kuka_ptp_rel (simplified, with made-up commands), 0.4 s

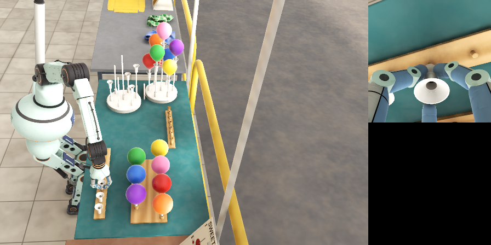R joints 70 53 84 13 41 -112, 164 -550 43, 0 0 -100, 85 53 0, 11, tips 0 -11 146, 12 7 145, -13 7 146. Torso joints 252. Base. Camera 143 -1703 1435, 26 72 -65, 96 -27 8

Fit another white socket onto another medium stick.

PTP_REL {A1 -0.84, A2 -7.10, A3 6.15, A4 -0.30, A5 0.79, A6 1.20}
GRIP(0.3)
